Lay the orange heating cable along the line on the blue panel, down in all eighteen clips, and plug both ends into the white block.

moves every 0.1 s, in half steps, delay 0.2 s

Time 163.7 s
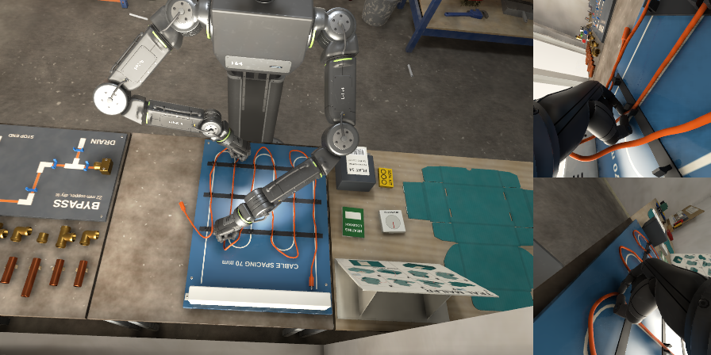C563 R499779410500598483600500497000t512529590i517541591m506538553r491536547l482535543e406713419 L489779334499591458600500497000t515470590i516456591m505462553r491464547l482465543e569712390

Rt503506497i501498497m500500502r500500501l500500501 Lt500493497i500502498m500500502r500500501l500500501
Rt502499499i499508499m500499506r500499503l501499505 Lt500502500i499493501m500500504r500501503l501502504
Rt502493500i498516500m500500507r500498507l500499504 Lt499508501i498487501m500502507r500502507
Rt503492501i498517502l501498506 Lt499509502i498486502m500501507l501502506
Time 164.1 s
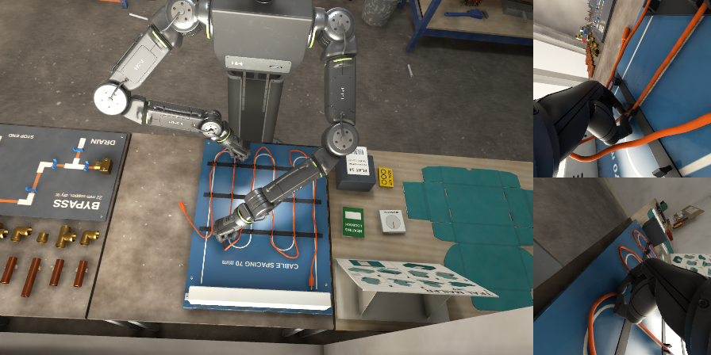C563 R499779410500598483600500497000t512529590i517541591m506538554r491536547l482535543e406713419 L489779334499591458600500497000t515470590i516456590m505462553r491464548l482465543e569712390

Rt503493501i498512502m499500505 Lt499510502i498487501
Rt502495500i498507501 Li499490501m500499503l500500502
Rt501497500i498505501m500499502r500500502l500500501 Lt500506501i499493501r500500502l500500501
R500502500 Lt501503500i500497501
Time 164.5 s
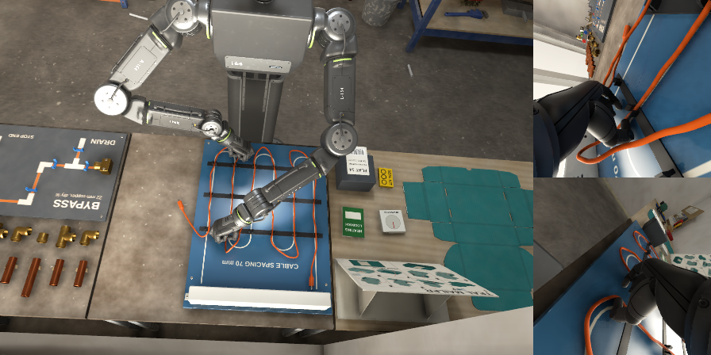C563 R500779411500599483600500497013t514521590i515556591m505537561r492534554l482532549e406713419 L489779334499590457600500497011t514478590i514443591m505464561r491466554l482467549e569712390

R492500497t500501500 L502500502t501497499i501504500r501500500
R485496496t499502500i500499500 L502496502t501492498i501509498m500500497r500500497l500500498
R483484494t500506499i501494499m500500498r500500498l500501498 L506482501t501490498i501510498l501500498
R489470495t500508497i502490497m500500497l501500498 L508466501
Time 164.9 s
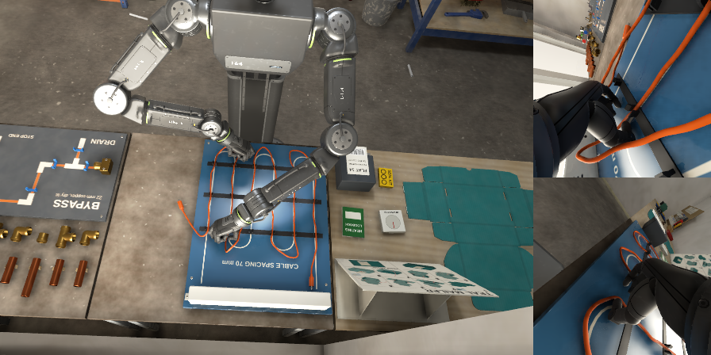C563 R499779410500599483600500497015t515520590i514560591m505536562r492534556l482533550e406713419 L489779334499591457600500497014t514479590i514441591m505463562r492466555l482467550e569712390

R496454497t500508497r500500497l501500498 L510446503t500504502i499496502m500500503r500500502l500500501
R503446494t499497501i499503501m500500502r500500501l500500501 L510434503m500501503r500500502
R510444485 L513432504
R517448474502500502500e511468462 L516434502502500500500m500500501r500500501l500500501e527464488
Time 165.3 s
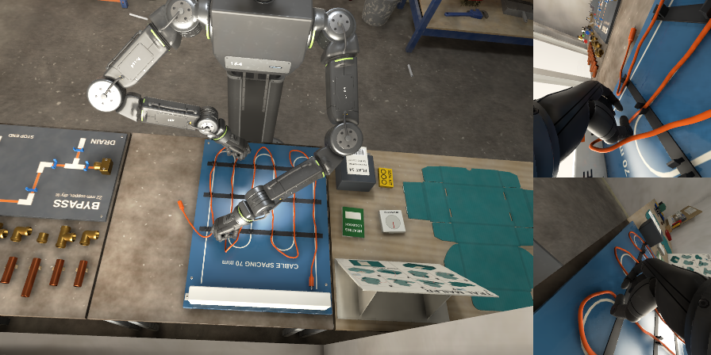C563 R497774409500599483600500497003t515528588i516551589m505536560r492534553l483533548e403709419 L490772334499590457600500497006t515473589i515446590m505463561r492466554l482467549e572710389

R530460454504500501500r500500501e529470448 L527436503504500499500r500500501e533462490
R544474438i500501501e544474438 L536436501506500501500t500501500
R553488428504500499500 L543446502506500501500
R554496432 L543460502506500501500
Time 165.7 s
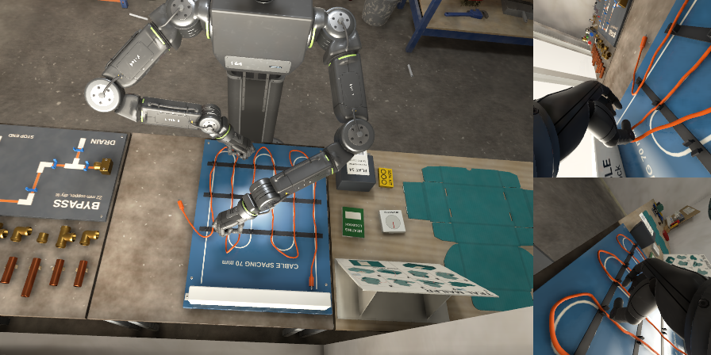C563 R500765403499599484600500497012t514521590i514557591m505536563r492534555l482533550e404704414 L493761334499591458600500497012t514478591i514443591m505464562r492466555l482468550e577704387

R545500446 L537476503506500499500
R535502459 L527488505
R519502477 L515494504
hold
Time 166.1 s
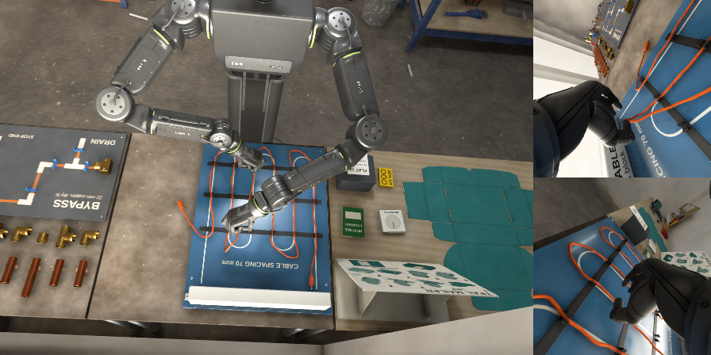C563 R509765392499599486600500497013t514521590i514558592m505536563r492534555l482533550e414702404 L500754334499592462600500497012t514478591i514443591m505464562r492466555l482468550e584699388

R502500500500500500500
hold
hold
hold
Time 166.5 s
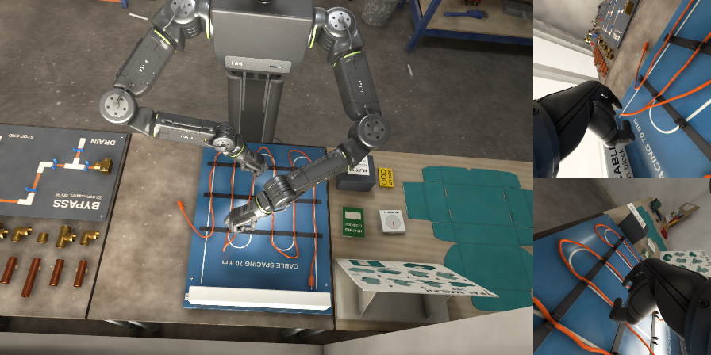C563 R511765390499599486600500497013t514521590i514558592m505536563r492534555l482533550e416702402 L501754334499593462600500497012t514478591i514443591m505464562r492466555l482468550e586699388

hold
hold
R498500502
hold
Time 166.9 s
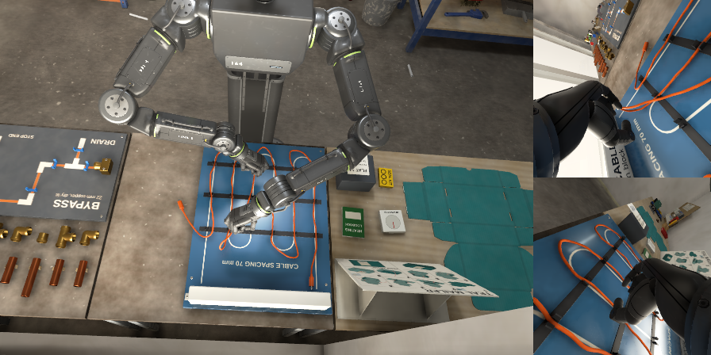C563 R511765390499599486600500497013t514521590i514558592m505536563r492534555l482533550e416702402 L501754334499593462600500497012t514478591i514443591m505464562r492466555l482468550e586699388

hold
hold
hold
hold
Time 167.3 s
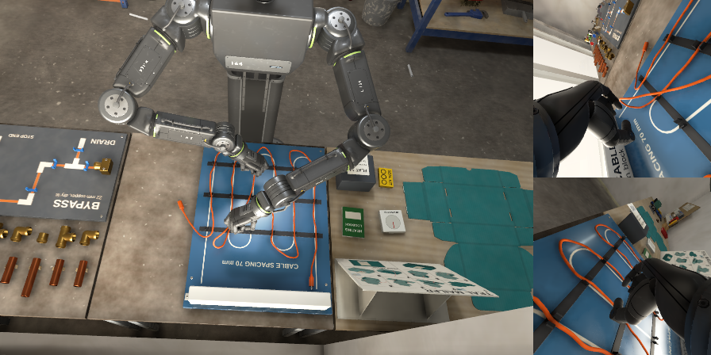C563 R510765390499599486600500497013t514521590i514558592m505536563r492534555l482533550e416702402 L501754334499593462600500497012t514478591i514443591m505464562r492466555l482468550e586699388

hold
hold
hold
hold
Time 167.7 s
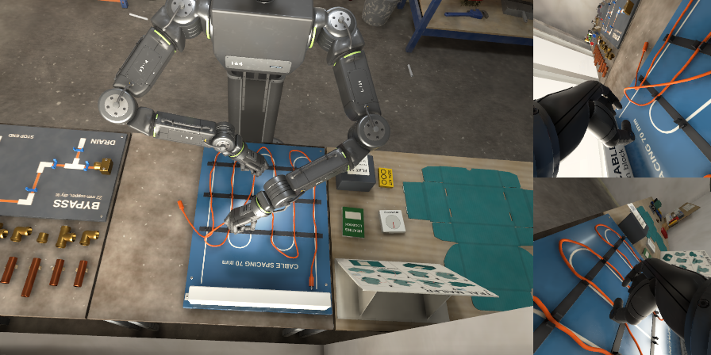C563 R510765390499599486600500497013t514521590i514558592m505536563r492534555l482533550e416702402 L501754334499593462600500497012t514478591i514443591m505464562r492466555l482468550e586699388

hold
L499500504500502500500
R502500502500506500500 L489500508496512501500
R504502501498510500500 L478504513494526501500
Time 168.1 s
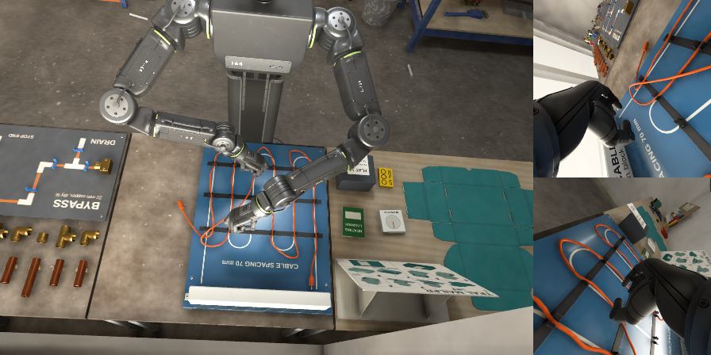C563 R510765390499599486600500497013t514521590i514558592m505536563r492534555l482533550e416702402 L501754334499593462600500497012t514478591i514443591m505464562r492466555l482468550e586699388

R506506501498514500500 L464508519490540503500
R506508499496516501500 L457512522488552504500
R504508499496514501500 L451516523488558504500
R502510500498512500500 L451518523488560504500
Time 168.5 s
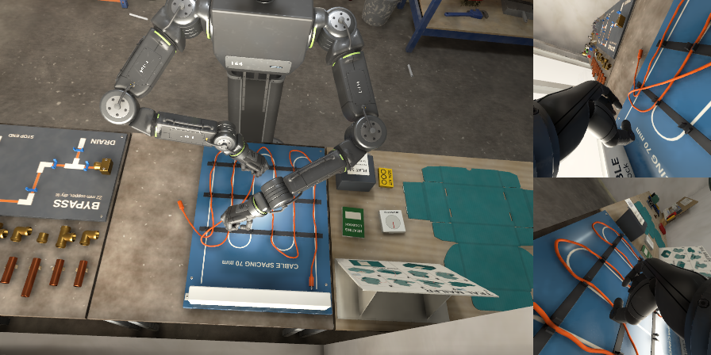C563 R511766389498599486600500491013t514521590i514558592m505536563r492534555l482533550e416704403 L497755336492591460598500480012t514478591i514443591m505464562r492466555l482468550e584700388

R502510502 L451522525491558505500
R500510502 L453522524491556505500
R500512502 L455528524493554505500
R500516502 L458534522495550505500
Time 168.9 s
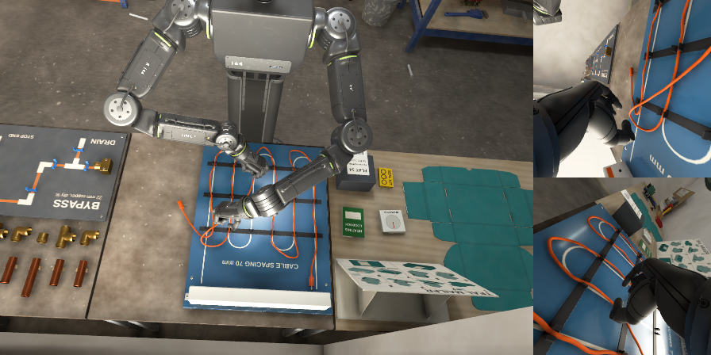C563 R511768389497599485599500484013t514521590i514558592m505536563r492534555l482533550e417707404 L488759340475588460585500447012t514478591i514443591m505464562r492466555l482468550e576705388

R500524502 L472546516496534503500
R500528502 L485552510498518502500
R500530502 L497550504498506500500
R502528502 L500540502
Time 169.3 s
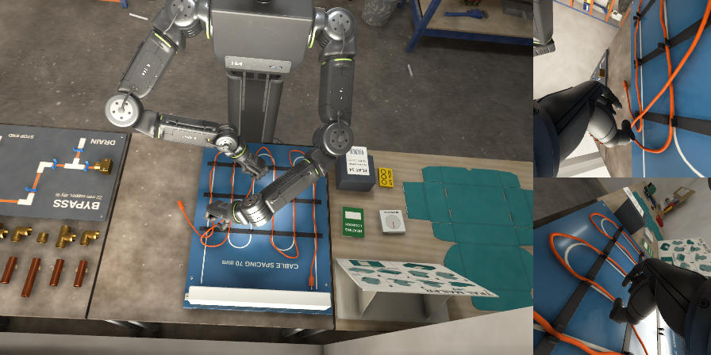C563 R511771389497599485599500484013t514521590i514558592m505536563r492534555l482533550e418709405 L481766343463586466568500427012t514478591i514443591m505464562r492466555l482468550e564709389

R502528502 L502532502
R502524502 L502526502
R500518502
hold
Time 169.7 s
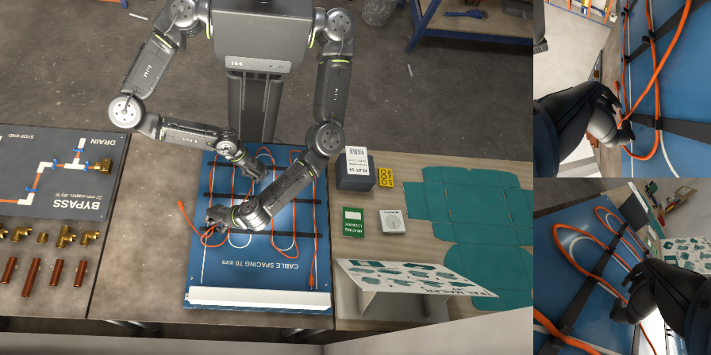C563 R511776389497599485599500484013t514521590i514558592m505536563r492534555l482533550e418712406 L480773343462586466567500426012t514478591i514443591m505464562r492466555l482468550e559713391

L502500502
hold
hold
hold
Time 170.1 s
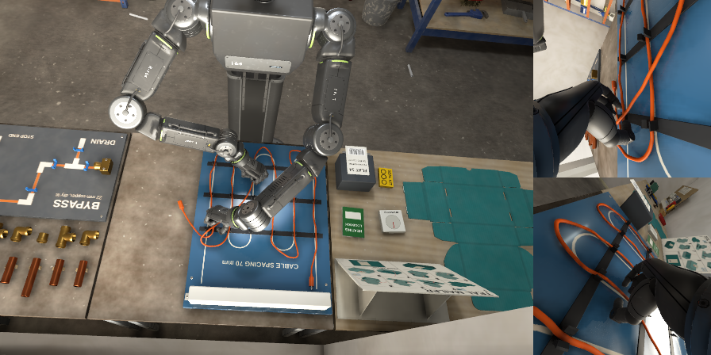C563 R511778389497599485599500484013t514521590i514558592m505536563r492534555l482533550e419713406 L480775343462586466567500426012t514478591i514443591m505464562r492466555l482468550e558713391

hold
L500500502
L500502502
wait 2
R502500502 L503500504
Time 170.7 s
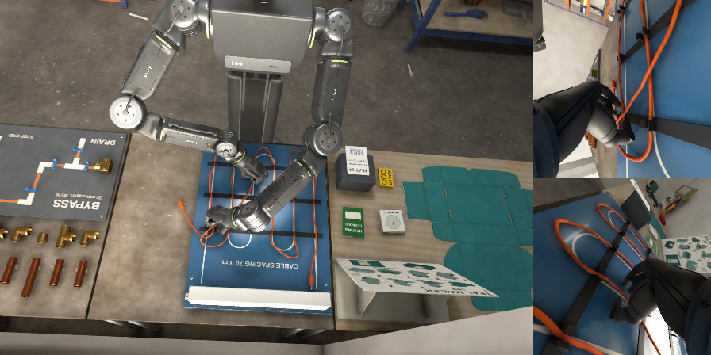C563 R511778389497599485599500484013t514521590i514558592m505536563r492534555l482533550e419713406 L480775343462586466567500426012t514478591i514443591m505464562r492466555l482468550e557714391

hold
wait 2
Rt501503500i500497500 Lt500497500i500503500
Rt501505500i501495500 Lt500495500i500505500
Ri501495500
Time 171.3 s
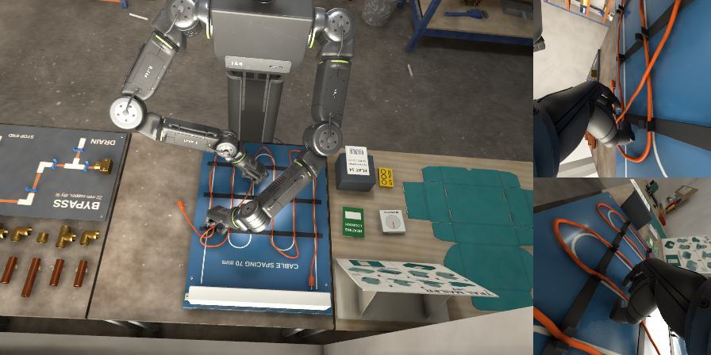C563 R512778389497599485599500484013t514521590i514558592m505536563r492534555l482533550e419713406 L480775343462586466567500426012t514478591i514443591m505464562r492466555l482468550e557714391

Ri500495500 Li500505500
Ri500495500 Li500505500
Rt500501500i500495500 Lt500499500i500505500
Rt500502500i501495500 Lt500498500i501505500
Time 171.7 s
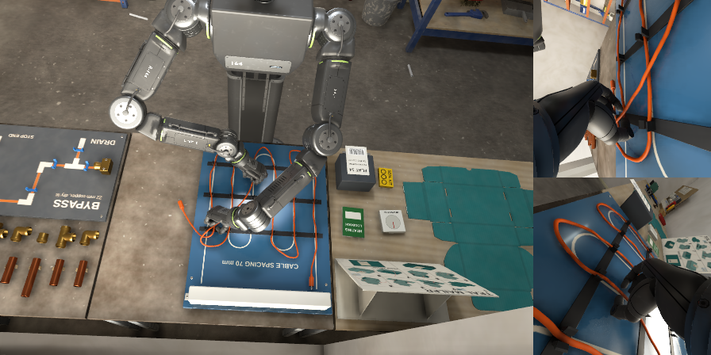C563 R512778389497599485599500484006t515526590i515552592m505536563r492534555l482533550e419713406 L480775343462586466567500426005t514474591i515447592m505464562r492466555l482468550e557714391

Rt500503500i501495500 Lt500497500i501505500
Rt500503500i501495499 Lt500497500i501505500
Rt500504500i500496499 Lt500496500i500505500
Rt500504500i501495499 Lt500496500i500505499
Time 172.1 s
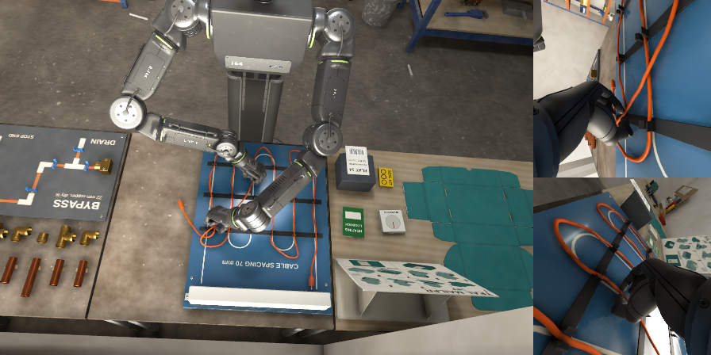C563 R512778389497599485599500484001t515528590i516547592m505536563r492534555l482533550e419713406 L480775343462586466567500426001t514472591i516453592m505464562r492466555l482468550e557714391

Rt500504500 Lt500495499i501505498
Rt500505499i501495498 Lt500494499i501505498
Rt500503499i500497498 Lt501497498i501503498
Rt500506496i500493495m500500498r500500499l501500499 Lt501494496i501507495m500500498r500500499l500499499
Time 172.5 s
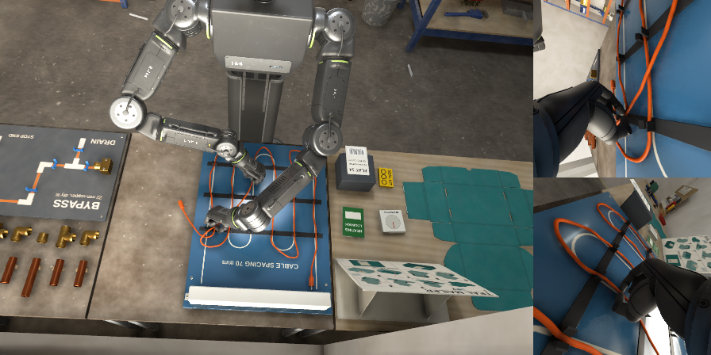C563 R512778389497599485599500484000t515530591i516544593m505536563r492534555l482533550e419713406 L480775343462586466567500426000t514470592i516456593m505464562r492466555l482468550e557714391

Rt501509494i502490493m500500497r500500497l501500498 Lt501490494i502510493m500500497r500500497l501500498
Rt501510494 Li502510493
Rt501510495m500500497l501500498 Lm500500497l501500498
Rm500500497r500500498l500500498 Lm500500497r500500498l501500498
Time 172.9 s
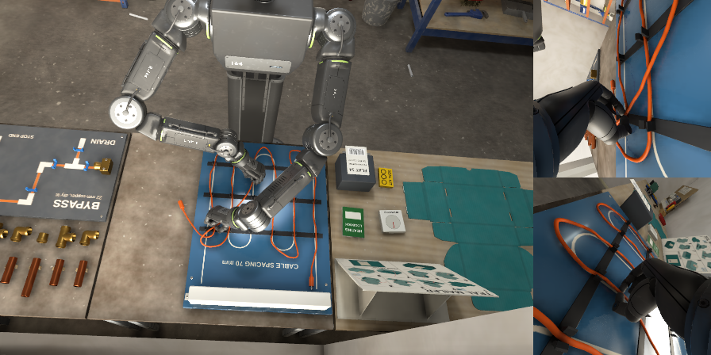C563 R512778389497599485599500484000t515530591i516544592m506536561r492534554l482533549e419713406 L480775343462586466567500426000t514470591i516456592m506463561r492466554l482467549e557714391

Rr500500498 Lr500500498
Rm500500497r500500498l500500498 Lm500500497r500500498l500500498
Rr500500498 Lr500500498l500500498
Rm500500497r500500498l500501498 L502494502m500500497r500500498e501492494
Rr500500498 L504474503500496500500r500500498l500499498
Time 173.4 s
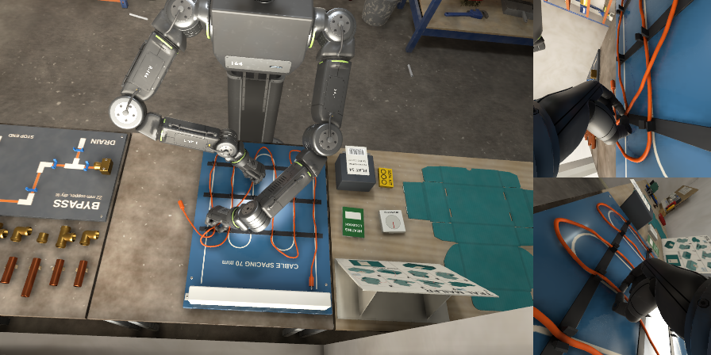C563 R512778389497599485599500484000t515531591i516544592m506537557r492534551l482533546e419713406 L480775343462586466567500426000t514470591i516456592m506463556r492466551l483467546e557714391

Rm500500498r500501498l500501498 L509452505502492500500m500500498r500499498
R500498502500498500500m500501498 L525438503504482497500m500499498
R501498504500496500500l500501499 L540438495507472495500l500499499
R500498502500494500500r500501499 L559452486509464493500r499499499
